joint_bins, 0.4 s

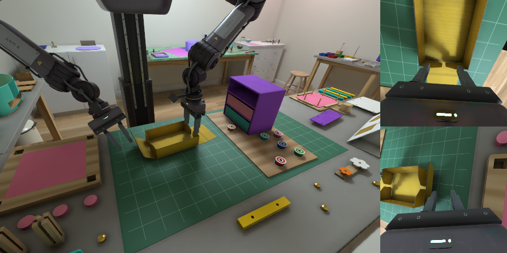R joints -5 57 -55 106 -2 -24 72, 348 -173 49, 47 34 -82, 16 -94 -30, 34. L joints 64 26 -111 90 -56 -24 61, 369 92 58, 1 -1 -100, -100 0 -1, 68. Torso joints 916. Base. Camera 871 -225 455, -70 44 -56, 50 87 5

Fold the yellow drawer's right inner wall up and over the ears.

131 117 126 134 126 112 123 79 127 127 128 125 130 128 126 125 128 128 128 128
